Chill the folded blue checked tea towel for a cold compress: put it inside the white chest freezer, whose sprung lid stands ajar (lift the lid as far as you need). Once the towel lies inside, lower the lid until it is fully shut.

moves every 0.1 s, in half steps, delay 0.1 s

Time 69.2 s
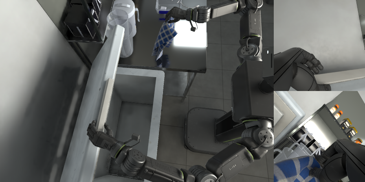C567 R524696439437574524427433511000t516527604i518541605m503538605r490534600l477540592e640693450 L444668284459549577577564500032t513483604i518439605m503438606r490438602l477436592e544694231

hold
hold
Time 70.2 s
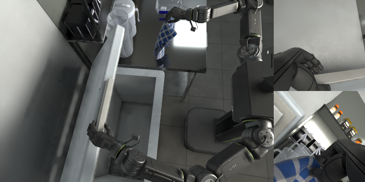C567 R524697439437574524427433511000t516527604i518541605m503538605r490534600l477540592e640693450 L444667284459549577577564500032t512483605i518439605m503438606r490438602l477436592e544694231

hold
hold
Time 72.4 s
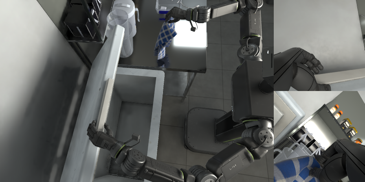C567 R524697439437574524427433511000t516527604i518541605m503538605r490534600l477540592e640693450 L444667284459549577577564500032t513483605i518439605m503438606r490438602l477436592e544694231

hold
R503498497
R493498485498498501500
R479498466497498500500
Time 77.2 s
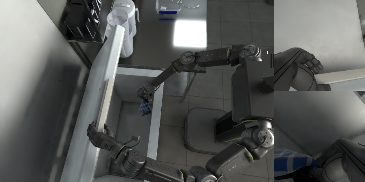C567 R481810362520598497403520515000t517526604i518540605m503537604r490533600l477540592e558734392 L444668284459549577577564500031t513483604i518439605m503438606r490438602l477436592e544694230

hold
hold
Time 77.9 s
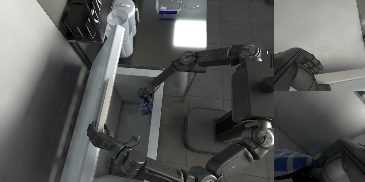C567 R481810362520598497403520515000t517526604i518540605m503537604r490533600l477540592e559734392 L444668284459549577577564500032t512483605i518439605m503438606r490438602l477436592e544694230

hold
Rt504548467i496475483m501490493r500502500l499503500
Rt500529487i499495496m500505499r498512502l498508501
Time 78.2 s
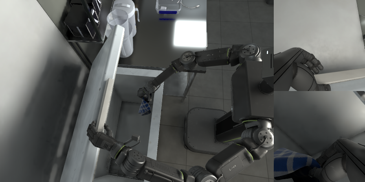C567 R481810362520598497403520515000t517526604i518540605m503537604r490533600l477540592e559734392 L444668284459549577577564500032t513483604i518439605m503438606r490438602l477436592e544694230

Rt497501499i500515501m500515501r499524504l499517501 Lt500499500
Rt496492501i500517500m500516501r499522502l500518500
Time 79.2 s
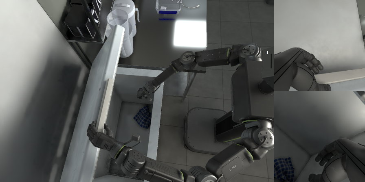C567 R481810362520598497403520515026t513520604i518559605m503559605r490559602l477560592e559734392 L444668283459549577577564500032t512483605i518439605m503438606r490438602l477436592e544694230

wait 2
Lt501499499
hold
R503490503t500495500i500505500m500505500r500505500l500506500
R498472507501500504500t500489500i500511500m500511500r500511500l500511500
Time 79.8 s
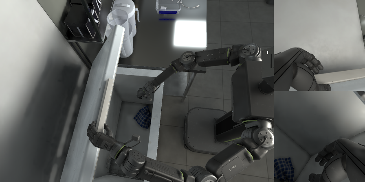C567 R481810362520598497403520515026t513520604i518559605m503559605r490559602l477560592e559734392 L444668284459549577577564500032t513483604i518439605m503438606r490438602l477436592e544694230

R493444514502500509500t500484500i500516500m500516500r500515500l500515499
R488412523502500514500t500487500r500513500l500511499e504472551
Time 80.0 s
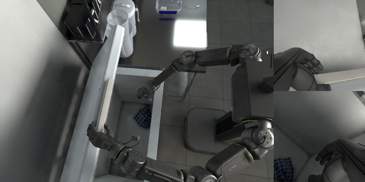C567 R480807363519598497403519515039t512514604i518566605m503566605r490566602l476568592e558733395 L444668284459549577577564500032t513483604i518439605m503438606r490438602l477436592e544694230

R485388529501500517500e504460560
R483374533503500519500l501502499 Lt500499500
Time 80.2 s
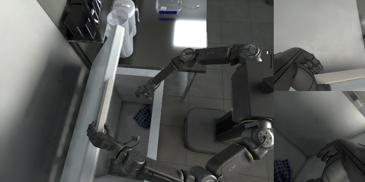C567 R479802364516599498402516515054t512506604i518573605m503573605r490573602l476575591e559731397 L444668284459549577577564500032t513483604i518439605m503438606r490438602l477436592e544694230

R484370534504500520500
R488370539504502520500l500501500
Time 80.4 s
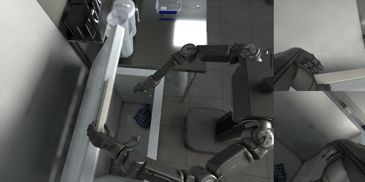C567 R477790367509600499402509515059t512503604i518575605m503575605r490576602l477576591e559725405 L444668284459549577577564500032t513483604i518439605m503438606r490438602l477436592e544694230

R496372545503502521500
R511378553503502519500
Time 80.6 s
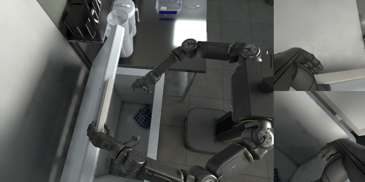C567 R476779370503600500401503516059t512503604i518575605m503575605r490576602l477576591e561720411 L444668284459549577577564500032t513483604i518439605m503438606r490438602l477436592e544694230

R528386563503502519500 Lt500499501
R544396573503504516500
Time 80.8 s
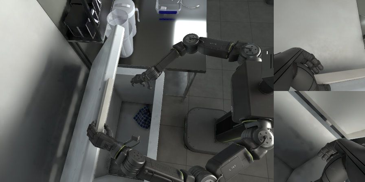C567 R476771373498600500401498516059t512503604i518575605m503575605r490576602l477577591e562718414 L444668284459549577577564500032t513483604i518439605m503438606r490438602l477436592e544694230

R559408581503506516500 L508500501
R574426587503506513500 L518506500
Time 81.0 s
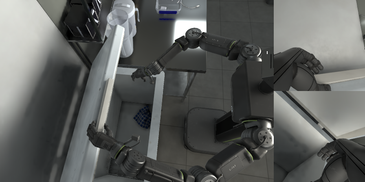C567 R478762379493600501402493517059t512503604i518575605m503575605r490576602l477578591e566714421 L444668284459549577577564500032t512483605i518439605m503438606r490438602l477436592e544694230

R585440591503506510500 L534516497498502504500
R593454591502506509500 L552530493498504507500t500500499
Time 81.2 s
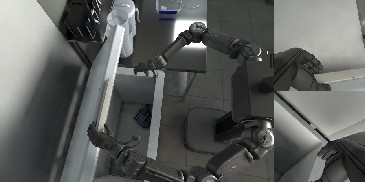C567 R483755386489599502402488519059t512503604i518575605m503575605r490576602l476578591e572712428 L445668284459549577576564500031t512482605i518439605m503438606r490438602l477436592e545694230

R598462590502508506500 L571546487498506510500e548532433
R599466589501508504500 L589562485498508513500m500502499
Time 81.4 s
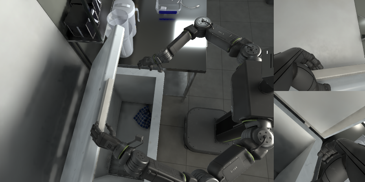C567 R490751394485599503403485520059t512503604i518575605m503575605r490576602l476578591e580710436 L448670283458549577575566499033t513482605i518436605m503436606r490436603l477435592e547696226

R602466589501508504500 L604576483496510514500t500501500m500503499
R602468589501506504500 L608584482495510515500i500504500m500504499r500503499l500502500
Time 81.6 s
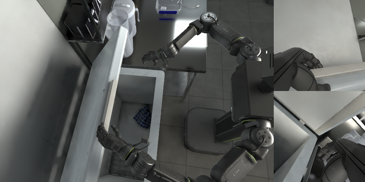C567 R500747404483598504404483523059t512503604i518575605m503575605r490576602l476578591e594707444 L456676282458547577572569497034t513482604i518435605m503435606r490435603l477435592e556701216

R599468589502506506500 L604590483495510515500i500505500m500505499r500504499l500503500
R598470590502508506500 L599594484495510515500i500506500
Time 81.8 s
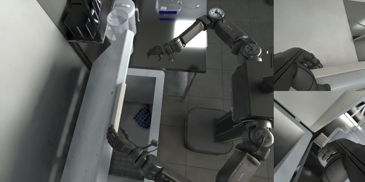C567 R508744411481598505405481525059t512503604i518575605m503575605r490576602l476578591e604706448 L465682280457546578568573494035t512483604i518435606m503436606r490436602l477435592e563705210

R598470590502508506500 L596598487493510516500m500505498r500504499
R599470589501508504500 L592602488493508516500i500506499m500505498r500504500
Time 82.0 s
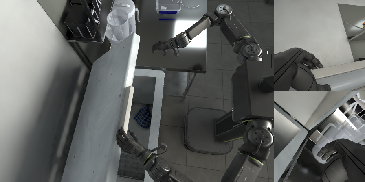C567 R516742419479598506406478527059t512503604i518575605m503575605r490576602l476578591e615704451 L473690279457545578565576492034t512483604i518437606m503437606r490437602l477437592e569711206

R595470584501506504500 L587606489493508516500
R582474575501506504500 L583610490493508516500r500503500l500499500
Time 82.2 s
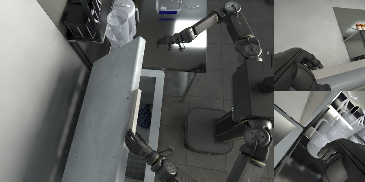C567 R522740424478597507407477528059t512503604i518575605m503575605r490576602l476578591e621703451 L478696278456545578561578489033t512483604i518438606m503438605r489438602l477437592e573714204

R567478561501506504500 L579612488494508518500m501504500
R550484547 L575616486494506518500
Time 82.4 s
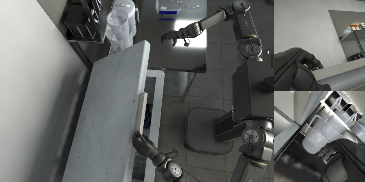C567 R530737431477597507408476529059t512503604i518575605m503575605r490576602l476578591e631701451 L485705278456544578557581487032t512483604i518439605m503439604r489439602l477437592e579721203

R536488533 L571620484494504518500
L565622484494504518500m500503500r500501500
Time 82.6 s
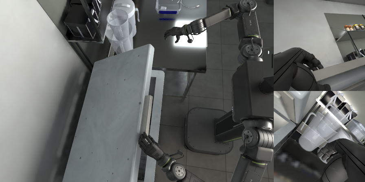C567 R534736436476597508408475531059t512503604i518575605m503575605r490576602l476578591e638700450 L491714277455543578553584484031t512483604i518439605m504439605r489439602l477436592e585732204

R509496508 L561626485494504518500
R504500502501500502500 L555628487494504518500i499503500m500502500r501500500
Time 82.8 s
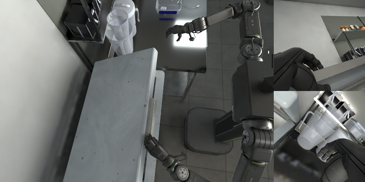C567 R536735438476597508408474531059t512503604i518575605m503575605r490576602l476578591e641699450 L497723276454542578548586482031t512483604i518439605m504439605r489440602l477436592e593743208

L551630488494502518500
R502500499 L545632491494502518500r500499500e566582583
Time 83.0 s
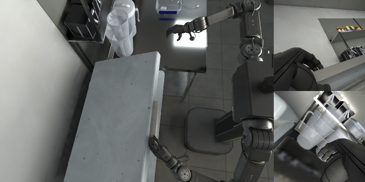C567 R536735438476597508408474531059t512503604i518575605m503575605r490576602l476578591e641699450 L502733275452541578543588480031t512483604i518439605m504439605r490439602l477436592e600753214

L540634492493502519500i500503499e555566580
L536634493493502519500m499502500e542552574
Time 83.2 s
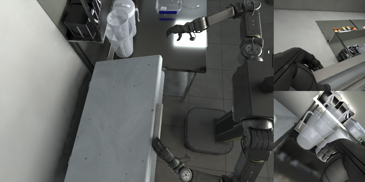C567 R537735438475597508409474531059t512503604i518575605m503575605r490576602l476578591e641699450 L505744274450539577538590479031t512483604i517439606m504439605r490439602l477436592e605761222

L532630494494502518500i500502499m499501500e529544568
L525620495495502515500e515534558
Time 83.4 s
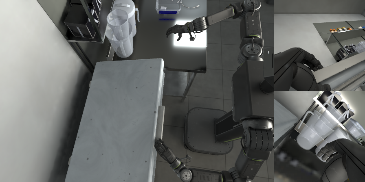C567 R537735438475596508409474531059t512503604i518575605m503575605r490576602l476578591e641699450 L508754274448538577533592477031t512483604i517439605m504439605r490439602l477436592e609765228

L519604497495502512500i500502500e505526546
L513588497495502512500m500501499e497518537
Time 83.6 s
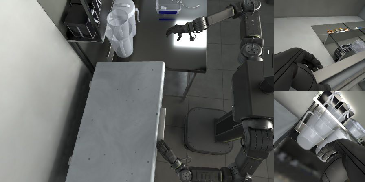C567 R536735438475597508409474531059t512503604i518575605m503575605r490576602l476578591e641699450 L510765273447536577528593475031t512483604i517439605m503439606r490439602l477436592e611769234

L509572498e492514528
L506558498496500508500i500501500e490510522
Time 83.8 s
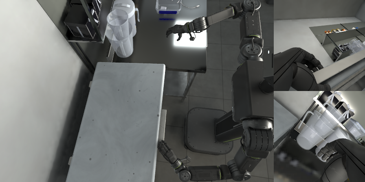C567 R536735438475597508409474531059t512503604i518575605m503575605r490576602l476578591e641699450 L512773273446535576524593474031t512483604i517439605m503439605r490438602l477436592e611771237

L504546499498500507500
L503536500m500499500
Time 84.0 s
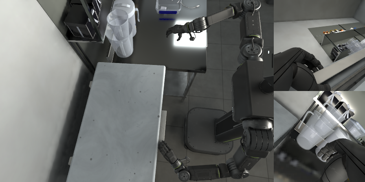C567 R536735438475597508409474531059t512503604i518575605m503575605r490576602l476578591e641699450 L512778273445534576522594473031t512483604i518440605m503439605r490438602l477437592e610772239

L503526500498500504500i500499500
Li500498500
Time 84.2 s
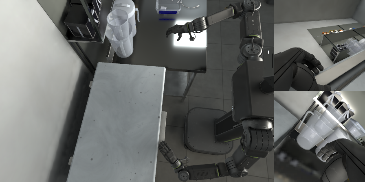C567 R536735438475597508409474531059t512503604i518575605m503575605r490576602l476578591e641699450 L512781273444534576520594473031t512484605i517440605m503440605r490438602l477434592e610772241

Ll500505500
Ll500508500
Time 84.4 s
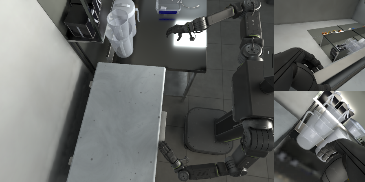C567 R537735438475596508409474531059t512503604i518575605m503575605r490576602l476578591e641699450 L513783273444533576518594472032t513483604i518439605m503439605r490438602l476430591e609772241

Ll501510501
Lm501500501l501510501
Li500501500l501511501
Ll501513500
Lm500501500l502514500
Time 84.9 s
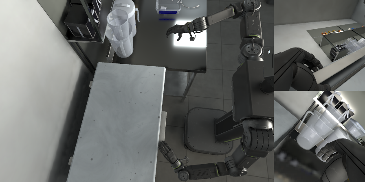C567 R537735438475596508409474531059t512503604i518575605m503575605r490576602l476578591e641699450 L513783273444533576518594472032t513483604i517438605m504438606r490438602l476430591e609773241

R497500497 Ll502515500
R496500495 Ll502516500
Ll502517499
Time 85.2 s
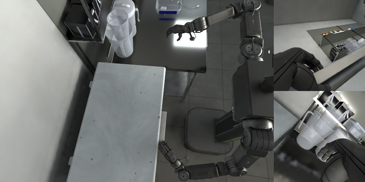C567 R536735438475596508409474531059t512503604i518575605m503575605r490576602l476578591e641699450 L513783273444533576518594472032t513483604i517438605m504438606r490438602l476430591e609772241

Ll502518499
Ll503519499
Ll503520499
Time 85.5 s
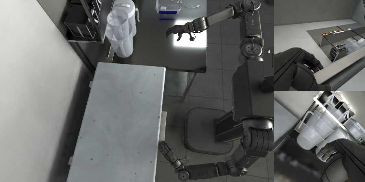C567 R536735438475596508409474531059t512503604i518575605m503575605r490576602l476578591e640699450 L513782273443533576517594472032t513483604i517439605m504438606r490438602l475432591e609772241

L499508498502500496500t500501500i500499500m500499500r500498500
L500506497t500507500i500493500m500493500r500493500l502514501
L500506494t500509500i500491500m500491500r500491500l503512501
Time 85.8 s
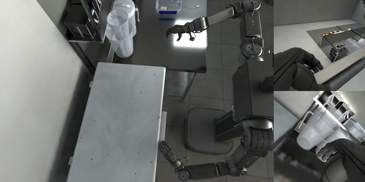C567 R536735438475596508409474531059t512503604i518575605m503575605r490576602l476578591e640699450 L513782273443533576517594472033t513484604i517438605m504438606r490438602l475432592e609772241

L507500489l503511501
L510494484502500493500l503511501
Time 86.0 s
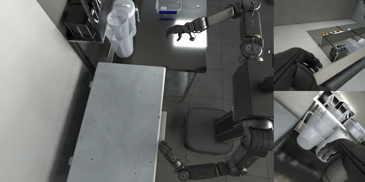C567 R536735438475597508409474531059t512503604i518575605m503575605r490576602l476578591e640699450 L513782273444533576518594472047t513491604i518431605m504431606r490430602l476432592e609772241

L527484467
L544470450l500494500
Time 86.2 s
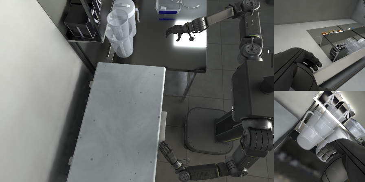C567 R536735438475597508409474531059t512503604i518575605m503575605r490576602l476578591e640699450 L514782271444534576520594472049t513492604i518430605m504430606r490429602l478442593e611772240

L559464437l499489499
L565464431l499489499e557472459
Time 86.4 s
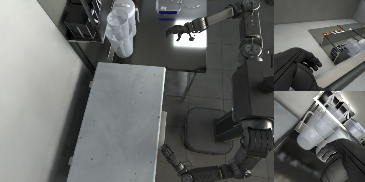C567 R536735438475597508409474531059t512503604i518575605m503575605r490576602l476578591e641699450 L519779266444534576520594472050t513492604i518430605m504429606r490429602l478435593e616770237

L559468439l499492499
L545476454l499495499
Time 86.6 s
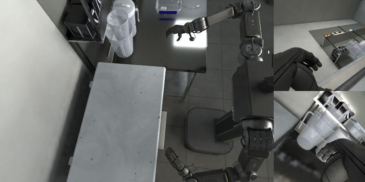C567 R536735438475596508409474531059t512503604i518575605m503575605r490576602l476578591e640699450 L524776260444534576520594472050t513492604i518430605m504429606r490429602l477430592e621768234

L528486471
hold
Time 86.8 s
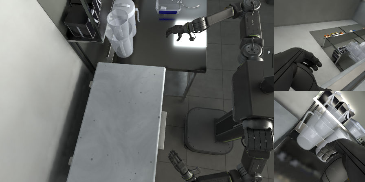C567 R536735438475597508409474531059t512503604i518575605m503575605r490576602l476578591e640699450 L526775258444534576520594472050t513492604i518430605m504429606r490429602l477428592e622767233

L506498495
hold
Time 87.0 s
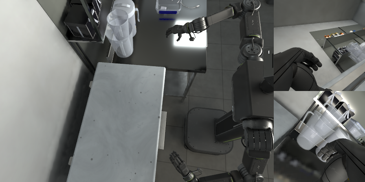C567 R536735438475597508409474531059t512503604i518575605m503575605r490576602l476578591e640699450 L527774257444534576520594472050t513492604i518430605m504429606r490429602l477427592e624767232

hold
hold
hold
L500500497
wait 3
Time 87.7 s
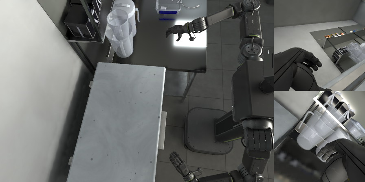C567 R536735438475597508409474531059t512503604i518575605m503575605r490576602l476578591e640699450 L527774257444534576520594472050t513492604i518430605m504429606r490429602l477427592e624766232

hold
hold
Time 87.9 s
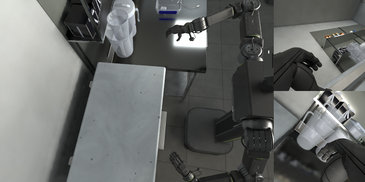C567 R536735438475597508409474531059t512503604i518575605m503575605r490576602l476578591e640699450 L527774257444534576520594472050t513492604i518430605m504429606r490429602l477427592e623766232

hold
hold
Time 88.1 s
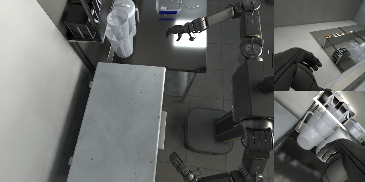C567 R536735438475597508409474531059t512503604i518575605m503575605r490576602l476578591e640699450 L527774257444534576520594472050t513492604i518430605m504429606r490429602l477427592e623766232

hold
hold
